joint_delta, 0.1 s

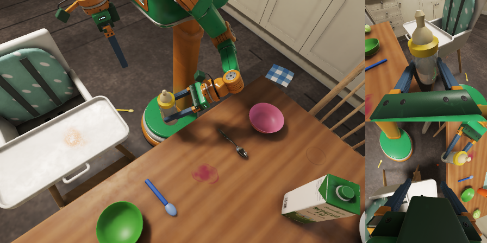R joints 124 -12 -107 79 -44 62 90, 280 140 223, -8 26 -96, 22 95 24, 80. L joints -40 6 64 112 99 -83 100, 234 305 89, 79 -40 -46, -45 -89 1, 55. Torso joints 757. Camera 445 625 690, -33 -37 -87, -79 61 4

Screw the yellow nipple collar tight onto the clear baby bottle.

R501500500501500499501500 L498435561485506567509489
